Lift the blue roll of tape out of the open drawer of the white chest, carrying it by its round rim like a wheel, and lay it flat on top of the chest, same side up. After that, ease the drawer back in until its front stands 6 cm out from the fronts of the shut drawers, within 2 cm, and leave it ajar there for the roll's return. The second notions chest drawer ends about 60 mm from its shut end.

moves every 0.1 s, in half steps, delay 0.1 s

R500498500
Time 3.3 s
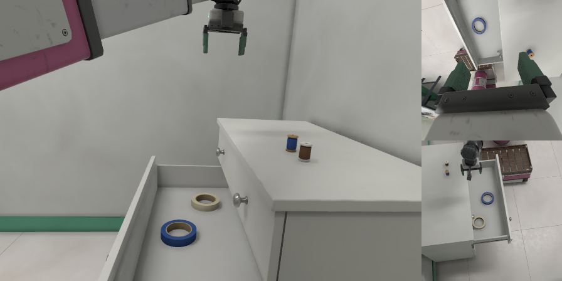C514 R512487453500600500600500508094e504445431

R498504500
R494514497500500500497
R489536494
R483558490500500500497
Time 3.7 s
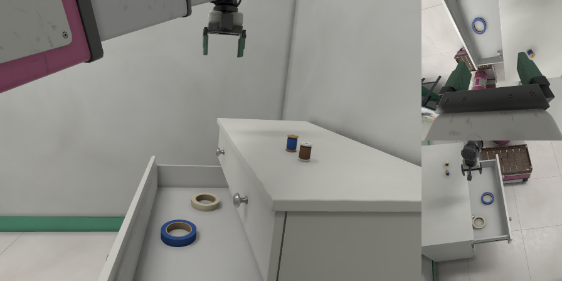C514 R511490452500600500600500508091e503448430

R476580485
R470594482500500500497
R468606481
R468606481500500500497
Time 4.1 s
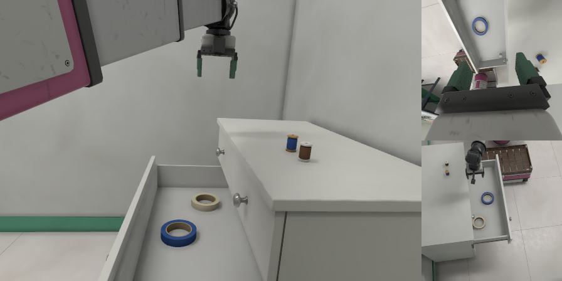C514 R506509449500600500600500508085e498466426

R468606481
R468606481500500500497
R468606481
R469606479500500500496
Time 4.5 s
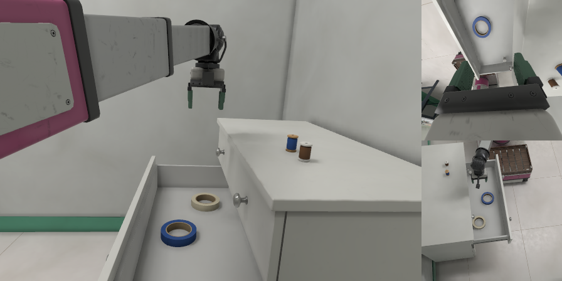C514 R499532445500600500600500508079e492486422

R471606480
R472606482500500500497
R474608484
R478610485500500500497
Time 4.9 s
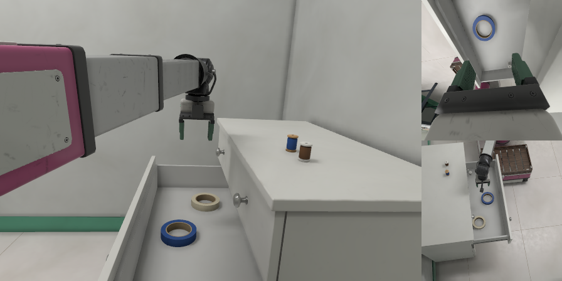C514 R493557441500600500600500508069e487506418

R486610486
R492610487500500500497
R495610489
R499612492500500500497
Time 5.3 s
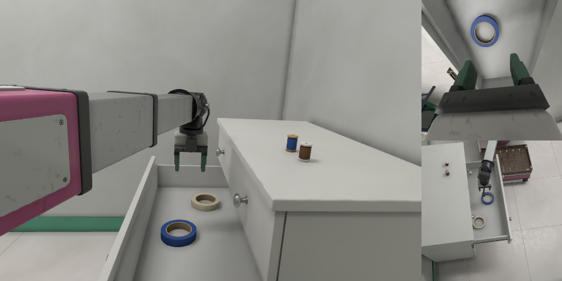C514 R491578438500600500600500508066e485527415

R507612495
R513610496
R516600498
R518588499500500500497
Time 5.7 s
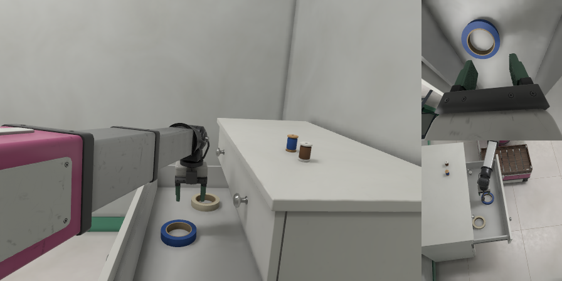C514 R493601437500600500600500508063e487547414

R516566500
R510544501
R506520501
R502506500
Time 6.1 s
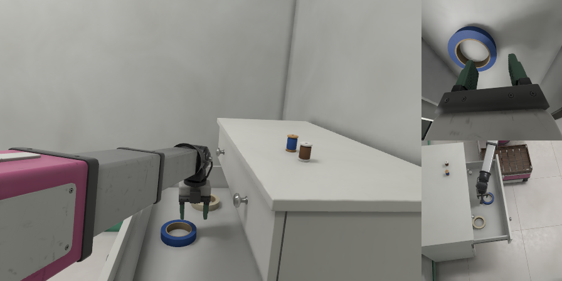C514 R496611437500600500600500508060e489557414

hold
hold
R500498500
hold
hold
R500496500
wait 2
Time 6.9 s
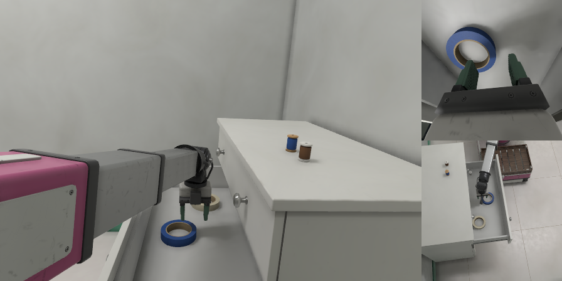C514 R496611437500600500600500508060e489557414

R498500500
R498508500
R498518500
R498534500502500500500
R498546500
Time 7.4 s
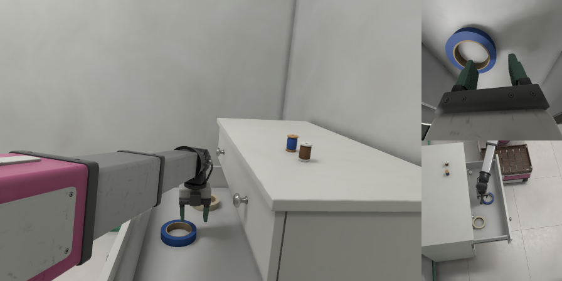C514 R496614437500600500600500508060e489560414

R498552500
R498548500
R498536500
R500524500
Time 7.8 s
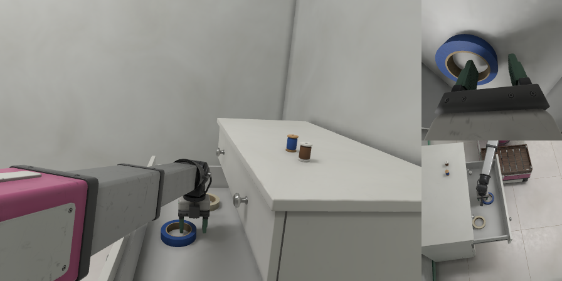C514 R495625437500600501600500508060e489569414

R500512500
hold
hold
R500498500500500500460
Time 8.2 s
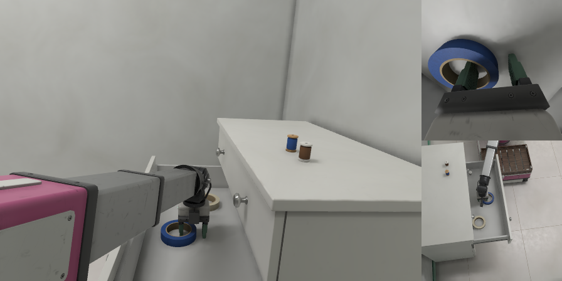C514 R496626437500600500600500508060e489571414

R500498500500500500460
R500498500500500500460
R498498500500500500464
hold
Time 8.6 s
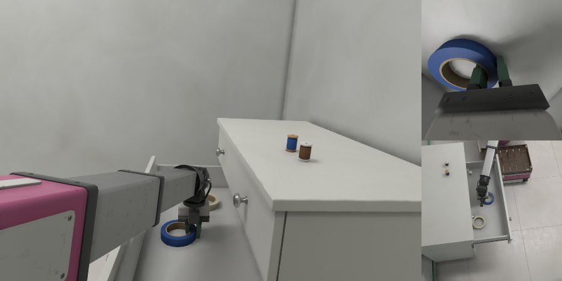C514 R495626437500600500600500508022e489571414

hold
hold
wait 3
R500486500
R500472500
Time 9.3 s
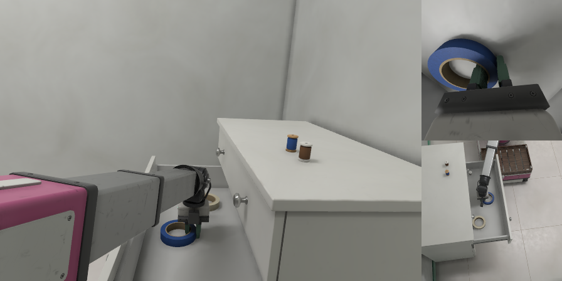C514 R495625437500600501600500508021e489570414

R500446500
R500424500
R500400502
R498388500
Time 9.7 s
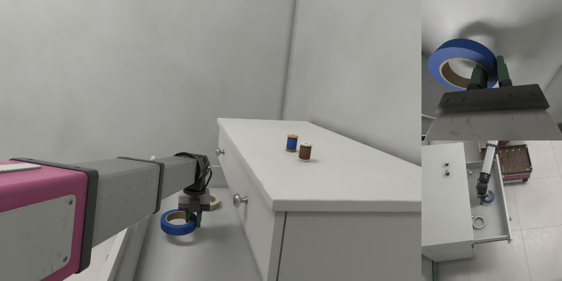C514 R495612437500600500600500508021e489557414

R498382500
R500382500
R500382502
R500382500
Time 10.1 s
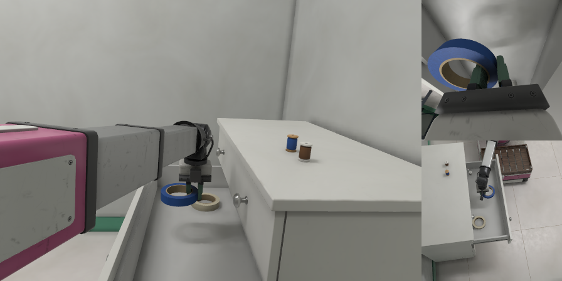C514 R495584437500600500600500508021e488536413

R500382500
R502382500
R508382503
R518382504
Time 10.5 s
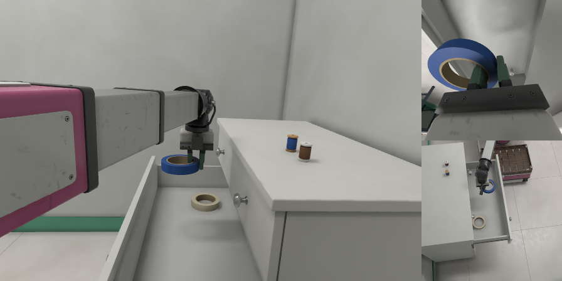C514 R497560437500600501600500508021e489514413

R531388506
R545394508
R561404511
R575414514
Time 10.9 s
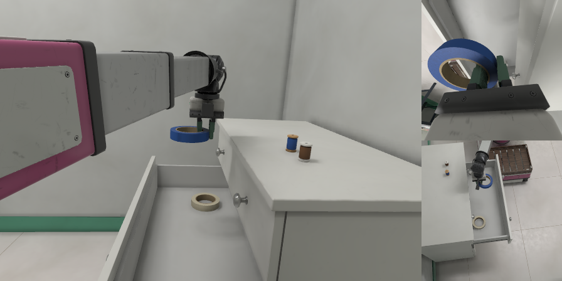C514 R507539439500600501600500508021e497495415

R591432517
R602448518
R610464519498500498500
R612478522
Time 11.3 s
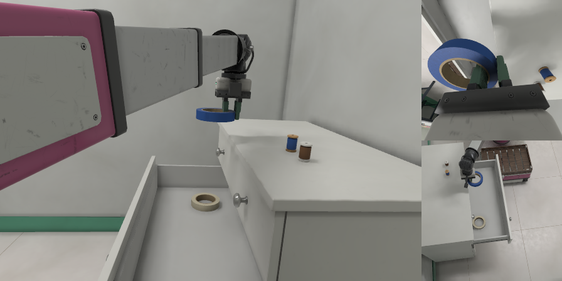C514 R525530442500600500600500508021e515484420

R614494522
R612504522
R604516519
R595528517
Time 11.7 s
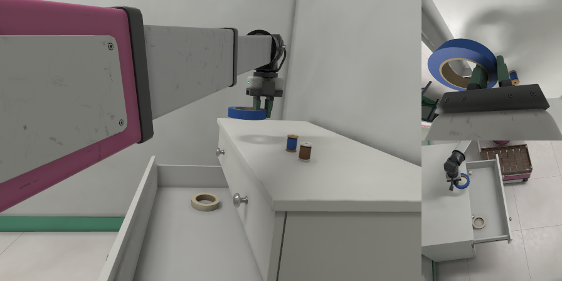C514 R548531447500600500600500508021e537485425

R569542514
R543550508
R518544502
R506530501
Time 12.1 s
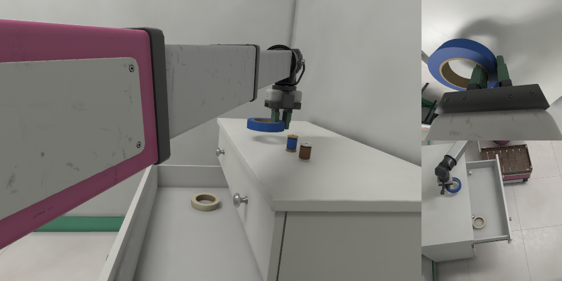C514 R559541448500600500600500508021e546494427

R500514500
hold
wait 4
R496496501
hold
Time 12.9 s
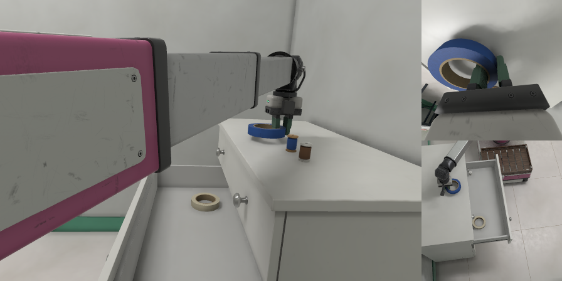C514 R559543448501600500600499508021e546496427

hold
hold
R500502500
R500506500
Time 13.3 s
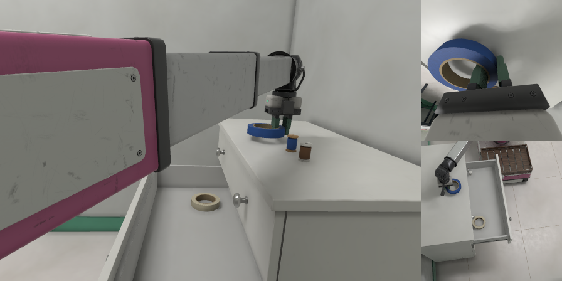C514 R559543449501600500600499508021e546496427

R498512500
R498512500
R498512500
R500508500500500500534
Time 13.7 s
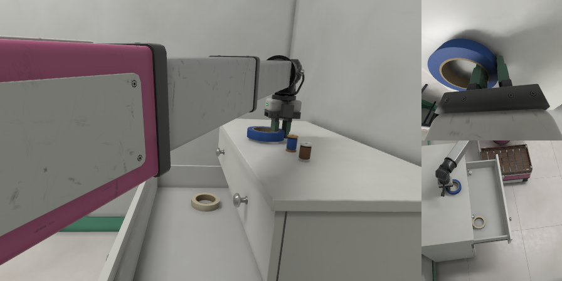C514 R559546448501600500600499508021e546498427

R498504500
hold
hold
hold
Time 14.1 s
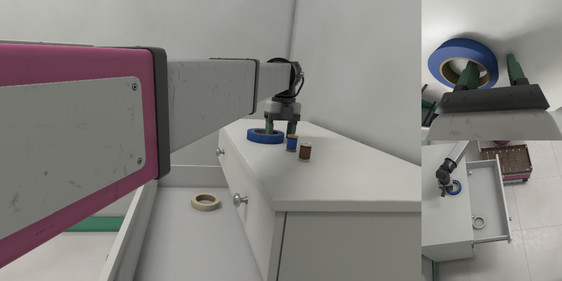C514 R559547448501600500600500508055e546499427

hold
R500488502
R500474502
R498450500
R492432499500500500497
R470424498500500498500
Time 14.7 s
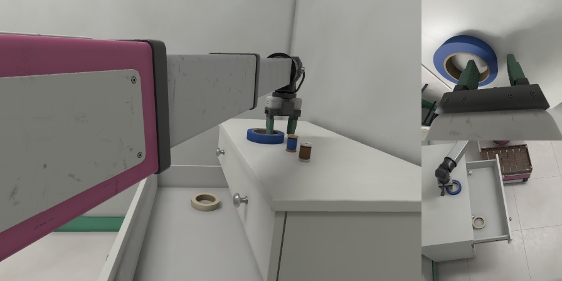C514 R558538448500600500600500508055e546491427

R442430496501500494500
R414460492502500488496
R398492492502500484491
R392512491500500484500
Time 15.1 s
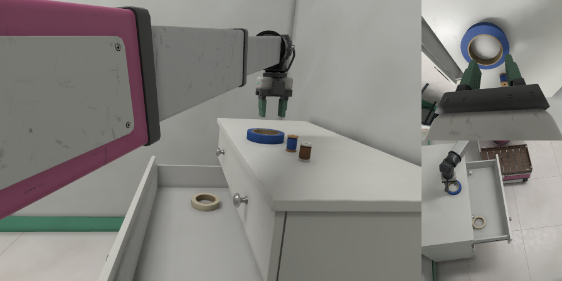C514 R546529448506600501600494508043e529484425

R392518491500500484495
R394522491502500484500
R392528491502500482495
R396532492502500482500
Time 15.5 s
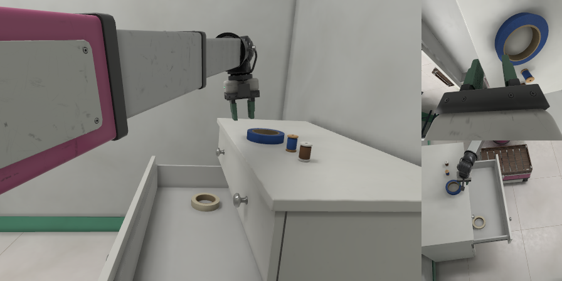C514 R524534446518598501598482507033e503489422

R396536492500500484496
R400540492500500484500
R400544492502500484495
R402548492502500484500
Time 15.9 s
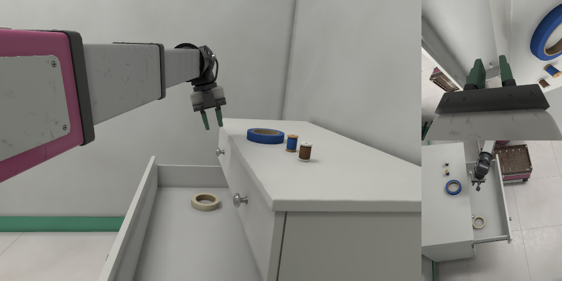C514 R503542444530595502595470507024e479498419

R404552493502500484495
R406554495500500484500
R408556493500500484495
R408558493502500484500
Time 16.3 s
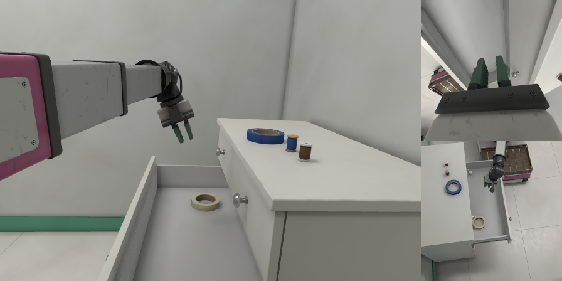C514 R483553443541591503591459507014e457510417

R410558492502498484496
R410558494502498484500
R410558494500500484497
R408558493500500484500
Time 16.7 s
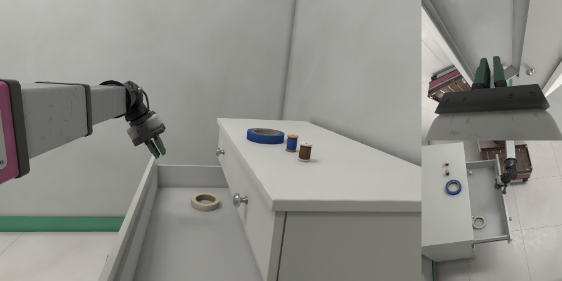C514 R465565441552585505585448507005e436524414

R410560494500500484495
R416568492502500486500
R428578494502500486500
R450590497501500490500
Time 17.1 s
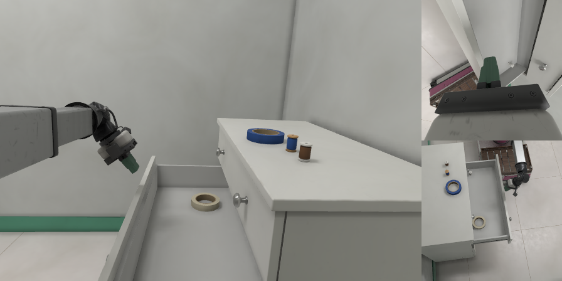C514 R447579440561579505579439506000e417539412

R472598500
R492594501
R506580501
R510556501
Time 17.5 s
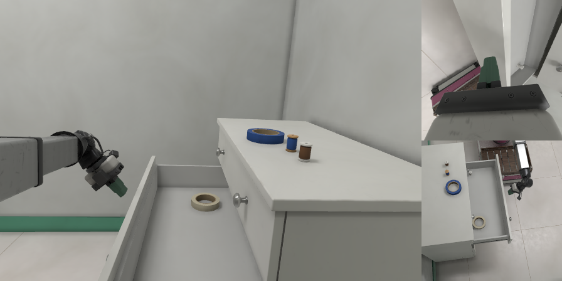C514 R442598440564577506576436506000e414557413

R508534499
R504514501500500500500
hold
hold
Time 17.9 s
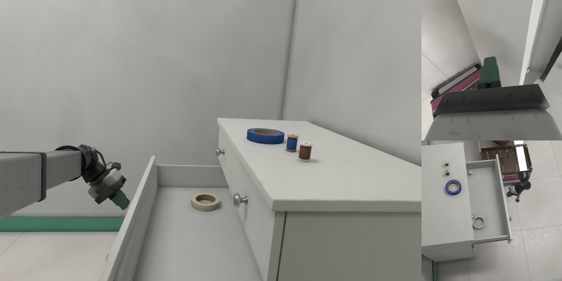C514 R443605440564577506576436506000e414561413

hold
hold
hold
R502500498
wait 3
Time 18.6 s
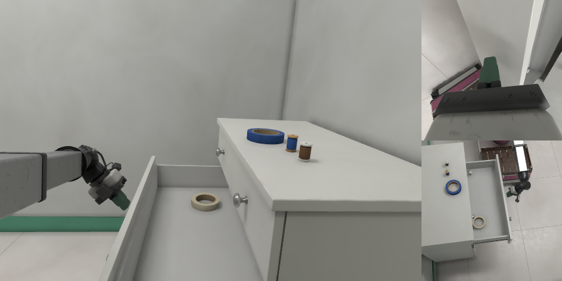C514 R444605439564577506577436506000e415561413

R506498501
R514498502
R522498503
R530500504
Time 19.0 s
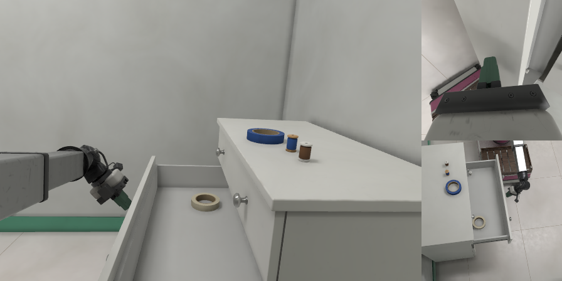C514 R446605440564577506577436506000e417561413

R536500503
R540498504
R558498504
R574498506
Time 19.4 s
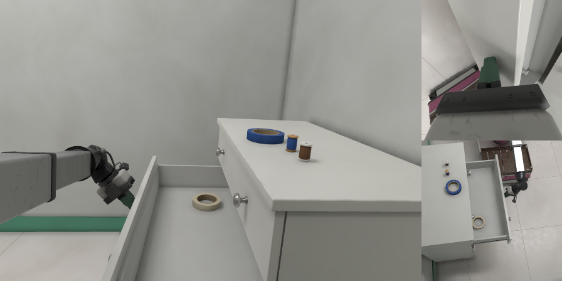C514 R452605440563578505577437506000e423561414

R584498508
R586498508
R586498508
R586498508
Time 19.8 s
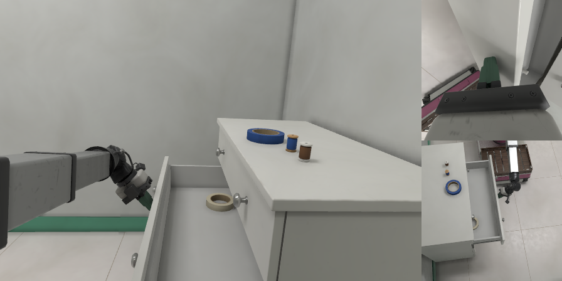C514 R467605441563578505577437506000e436561415

R586498508
R588498508
R586498508
R586498508
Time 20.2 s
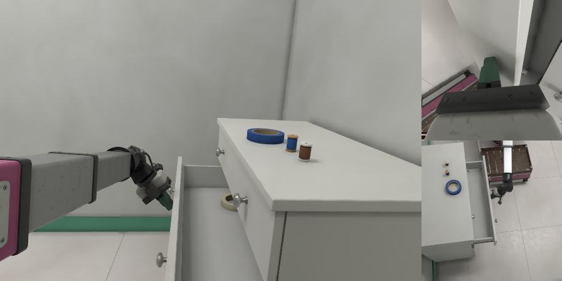C514 R481605443563578505578437506000e449561416

R586498508
R586498508
R586498508
R581498509
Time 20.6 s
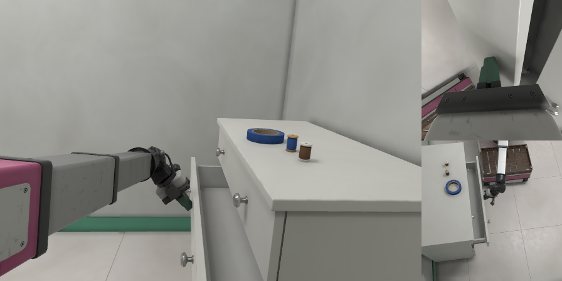C514 R496605444563578505578437506000e462561417

R574498508
R560498506
R546498506
R532498504
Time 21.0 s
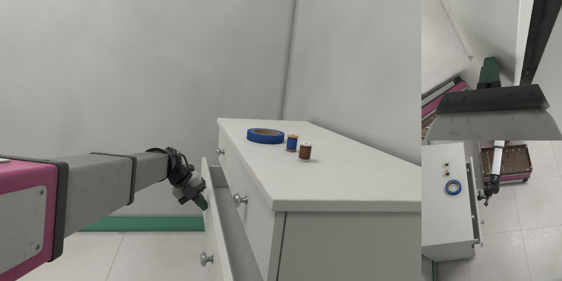C514 R506605444563578505577437506000e471561418

R522498503
hold
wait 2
R504496503
R494492501
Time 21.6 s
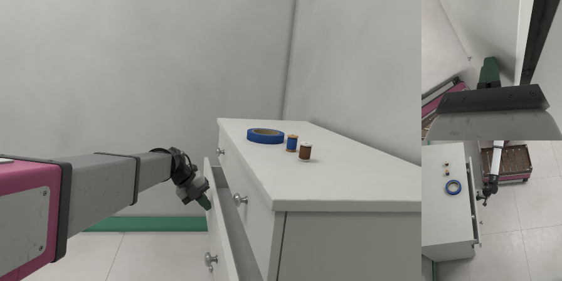C514 R507605445563578505577437506000e472561418

R472484500
R448476497498500498529
R428464494
R420452493500500500540
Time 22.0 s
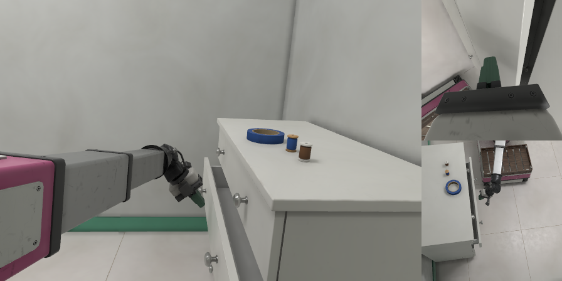C514 R499601444564577505576436506012e463558418

R416444492500500500540
R420444493500500500540
R430450494500500500534
R444458494500500500513
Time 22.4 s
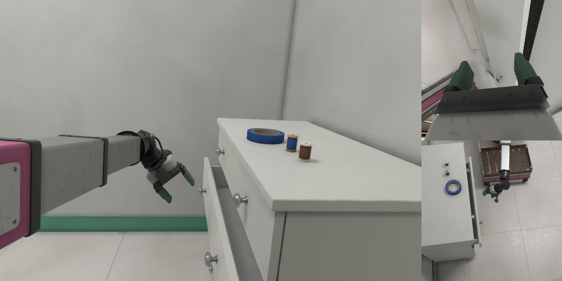C514 R481589443564577505576436506094e449548416

R460472496
R476482499
R488492500
R496496499
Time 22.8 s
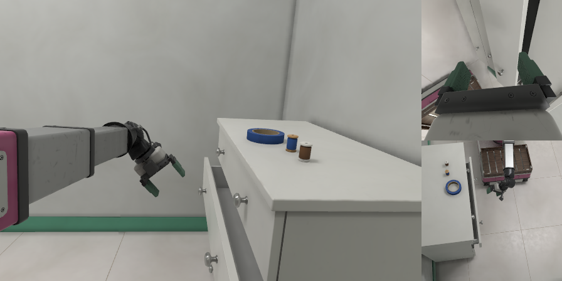C514 R476586442564577505576436506093e444544415

hold
hold
hold
hold
